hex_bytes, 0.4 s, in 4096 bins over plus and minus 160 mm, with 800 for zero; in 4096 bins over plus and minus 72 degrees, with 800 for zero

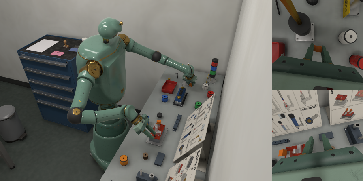R 62 999 918, 69 67 -28, -37 -1 -93, 29. L 427 1108 1587, 25 89 37, 84 -1 -55, 25. Base. Camera 1157, -2 59 81, 100 4 0

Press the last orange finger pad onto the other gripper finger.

800800800800800800BC38AF822607800800800FFF800800800
